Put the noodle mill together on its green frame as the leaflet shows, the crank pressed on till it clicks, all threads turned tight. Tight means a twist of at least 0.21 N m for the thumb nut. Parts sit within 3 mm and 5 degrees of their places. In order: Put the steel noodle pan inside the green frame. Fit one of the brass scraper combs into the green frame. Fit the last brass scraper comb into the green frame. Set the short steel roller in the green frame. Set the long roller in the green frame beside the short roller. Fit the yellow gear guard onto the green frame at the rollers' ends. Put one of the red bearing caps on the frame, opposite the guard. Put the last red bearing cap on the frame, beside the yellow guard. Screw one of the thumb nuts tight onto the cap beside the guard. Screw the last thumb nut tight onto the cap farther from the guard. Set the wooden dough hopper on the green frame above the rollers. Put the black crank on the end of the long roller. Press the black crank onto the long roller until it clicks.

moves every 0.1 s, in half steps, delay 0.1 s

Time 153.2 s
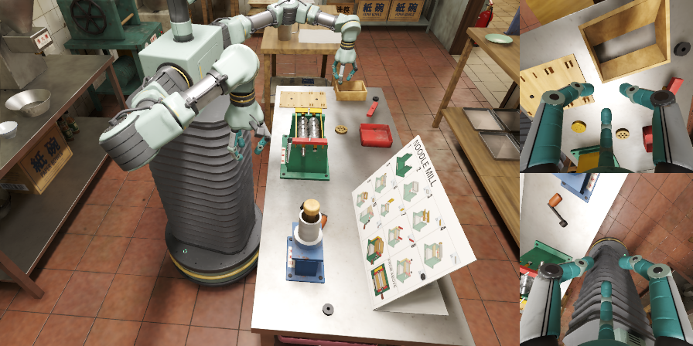C543 R484634419500600501400500507042t500471646i525515647m475515646e426594383 L587681605500600501599500515044t500530647i525486646m474485646e521613631

B473554435
B471559428
B470562422
B469565419
B469566418
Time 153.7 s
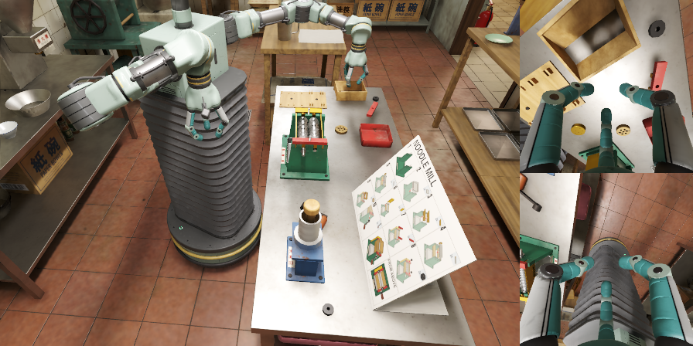C543 R453633441500600500405500531042t500471646i525515647m475515646e390594416 L599682596500600500600500491044t500530647i525486646m474485646e540613635

B469565420
B470562423
B471558429
B474552435
B477545444
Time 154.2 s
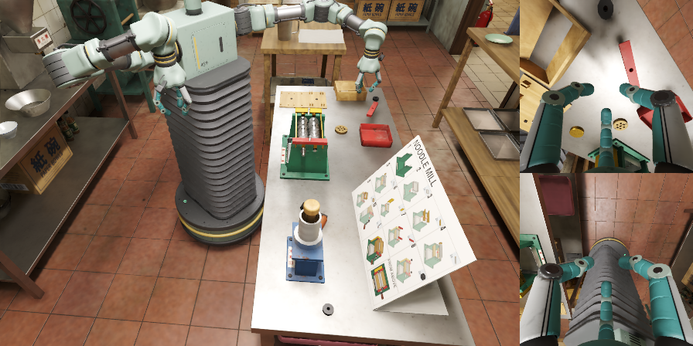C543 R428633469500600500416500554042t500471646i525515647m475515646e359594465 L608682583500600500594500466044t500530647i525486646m474485646e563613634

R497500496 B481537453
B485528465
B490518477
B496508490
hold
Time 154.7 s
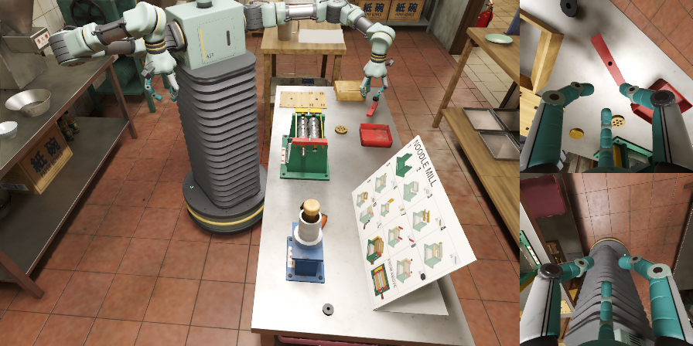C543 R416633491500600500426500568042t500471646i525515647m475515646e348594494 L613682572500600500587500450044t500530647i525486646m474485646e575613631

hold
hold
hold
hold
hold
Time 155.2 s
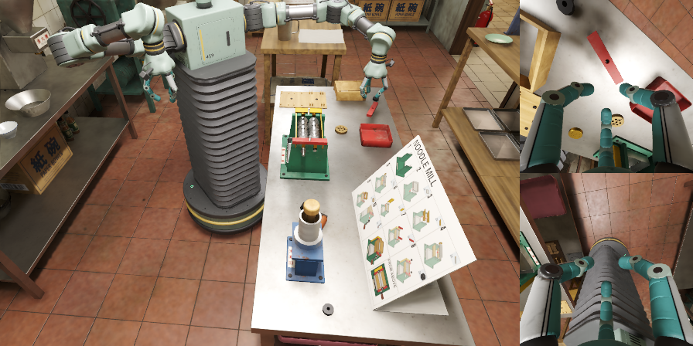C543 R415633491500600500427500568042t500471646i525515647m475515646e347594495 L612682571500600500587500450044t500530647i525486646m474485646e575613631

hold
hold
hold
hold
hold
